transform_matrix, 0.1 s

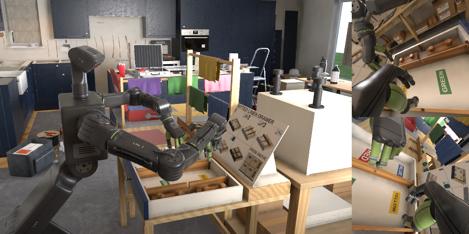R 539 -190 153, 0 0 -100, 38 92 0, 30, tips 15 24 124, 24 69 126, 6 70 125, -10 40 66, -21 39 59. L 420 -61 151, 0 -1 -100, -35 94 -1, 26, tips 15 -26 124, 24 -67 125, 6 -68 125, -10 -40 66, -22 -39 60. Base. Camera -82 -1330 717, 36 89 -28, 93 -37 0
right matrix: -0.925 0.381 -0.002 0.539 0.381 0.925 0.004 -0.190 0.003 0.003 -1.000 0.153; gripper: 0.030; thumb: 0.015 0.024 0.124; index: 0.024 0.069 0.126; middle: 0.006 0.070 0.125; ring: -0.010 0.040 0.066; little: -0.021 0.039 0.059
left matrix: -0.937 -0.349 0.002 0.420 -0.349 0.937 -0.007 -0.061 0.001 -0.007 -1.000 0.151; gripper: 0.026; thumb: 0.015 -0.026 0.124; index: 0.024 -0.067 0.125; middle: 0.006 -0.068 0.125; ring: -0.010 -0.040 0.066; little: -0.022 -0.039 0.060
base: 0.000 0.000 0.000

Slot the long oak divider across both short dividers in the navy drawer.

right matrix: -0.886 0.464 -0.002 0.539 0.464 0.886 0.004 -0.181 0.004 0.002 -1.000 0.160; ring: -0.010 0.041 0.066
left matrix: -0.891 -0.453 -0.003 0.432 -0.453 0.891 -0.004 -0.018 0.004 -0.002 -1.000 0.158; gripper: 0.027; thumb: 0.015 -0.025 0.124; index: 0.023 -0.068 0.125; middle: 0.005 -0.069 0.125; little: -0.021 -0.040 0.059
